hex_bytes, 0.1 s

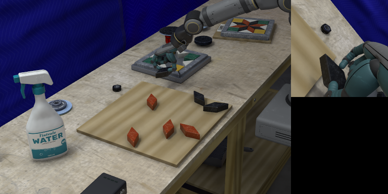R 36 730 1482, -1 100 -2, -88 0 47, 17, tips 14 18 91, 15 58 92, 5 37 53. Base. Camera 802, -2 49 87, 100 4 0

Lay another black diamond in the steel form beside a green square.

6F78997F77FD80384EF90800800800800800800800800800800800800
